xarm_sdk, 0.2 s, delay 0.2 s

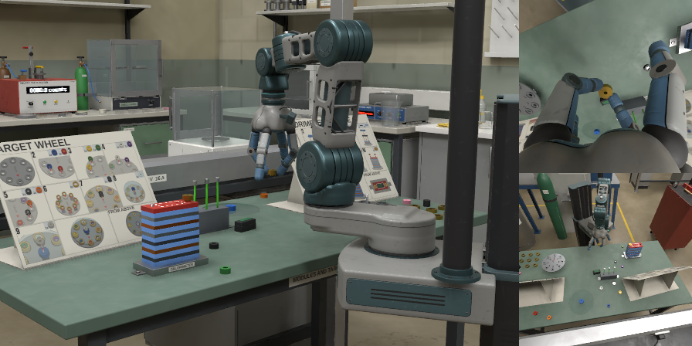R 402 -198 1050, 0 -1 -100, 100 -6 0, 19, tips 0 -19 157, 97 0 156, 0 20 157, -97 0 156. Base. Camera -112 1550 1342, 30 -94 -16, -95 -30 1
arm.set_servo_cartesian([402.3, -197.9, 1050.0, 180.0, 0.5, 86.8])
arm.set_gripper_position(103)
arm.move_thumb(0.0, -18.9, 156.8)
arm.move_index(97.5, 0.0, 155.9)
arm.move_middle(0.0, 19.6, 157.0)
arm.move_ring(-97.1, 0.0, 156.2)
base.move(0.0, 0.0, 0.0)

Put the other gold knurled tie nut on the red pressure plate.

arm.set_servo_cartesian([478.8, -99.7, 1067.0, 180.0, 0.1, 91.0])
arm.set_gripper_position(25)
arm.move_thumb(0.0, -13.4, 154.3)
arm.move_index(97.1, 0.0, 156.1)
arm.move_middle(0.0, 11.7, 153.0)
arm.move_ring(-97.7, 0.0, 155.7)
base.move(0.2, 0.0, 0.0)
